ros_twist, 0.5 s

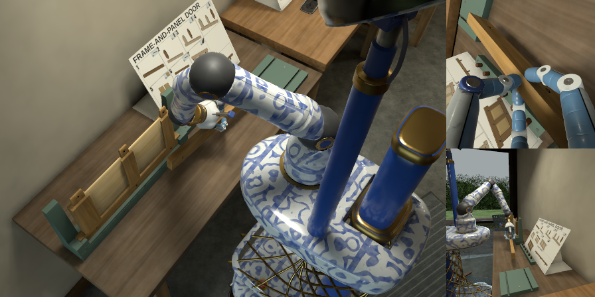R 428 -55 114, 0 -69 -73, 2 73 -69, 11, tips 0 -8 141, 15 6 145, -16 6 145. Base. Camera -137 661 1242, 35 -45 -82, -79 -62 0

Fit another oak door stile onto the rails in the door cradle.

twist: {linear: {x: -0.088, y: 0.067, z: 0.209}, angular: {x: 0.08, y: 0.00, z: -0.45}}
gripper: {position: 0.000}
thumb: {thumb_x: 0.000, thumb_y: -0.010, thumb_z: 0.005}
index: {index_x: 0.006, index_y: 0.006, index_z: 0.007}
middle: {middle_x: -0.004, middle_y: 0.006, middle_z: 0.008}
cmd_vel: {linear: {x: 0.000, y: 0.000}, angular: {z: 0.000}}
